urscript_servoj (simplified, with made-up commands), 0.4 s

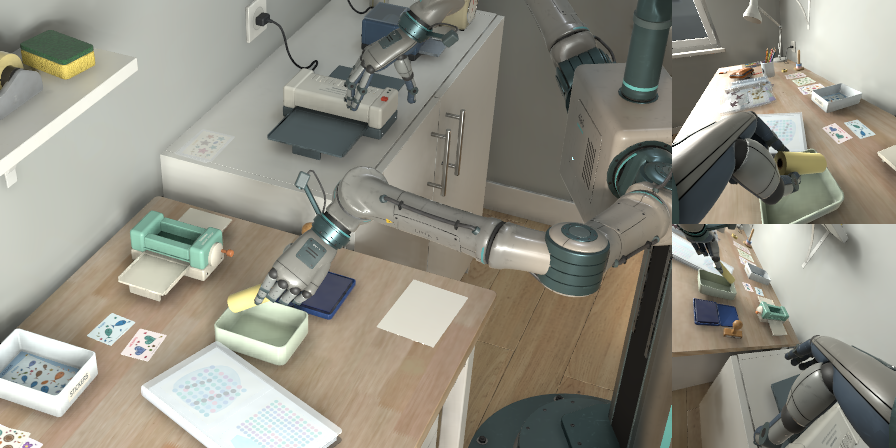R joints 155 55 54 119 80 79 -154, 480 -138 219, 0 0 -100, 98 18 0, 93, tips 15 -10 122, 21 103 119, 4 105 123, -13 105 119, -28 101 98. L joints 102 49 81 85 31 82 -89, 720 264 107, 46 -27 -85, -50 -86 0, 9, tips 15 -25 122, 16 -65 123, 7 -33 70, -8 -29 65, -17 -31 56. Torso joints 598. Camera 776 1657 1233, -10 -81 -58, -99 11 2
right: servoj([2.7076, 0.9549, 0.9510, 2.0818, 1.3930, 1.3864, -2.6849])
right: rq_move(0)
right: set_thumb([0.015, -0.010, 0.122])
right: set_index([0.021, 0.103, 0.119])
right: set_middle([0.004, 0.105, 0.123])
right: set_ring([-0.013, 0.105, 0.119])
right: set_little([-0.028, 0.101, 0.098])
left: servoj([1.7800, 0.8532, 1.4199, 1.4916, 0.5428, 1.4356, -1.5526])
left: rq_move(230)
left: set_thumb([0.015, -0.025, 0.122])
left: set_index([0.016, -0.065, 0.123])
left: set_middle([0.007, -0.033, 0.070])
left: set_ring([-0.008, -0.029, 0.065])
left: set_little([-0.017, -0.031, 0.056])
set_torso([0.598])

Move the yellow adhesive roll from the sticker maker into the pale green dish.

left: servoj([1.7646, 0.8551, 1.4136, 1.4954, 0.5344, 1.4195, -1.5314])
left: rq_move(255)
left: set_thumb([0.017, -0.042, 0.117])
left: set_index([0.018, -0.050, 0.120])
left: set_ring([-0.008, -0.029, 0.064])
left: set_little([-0.017, -0.031, 0.057])
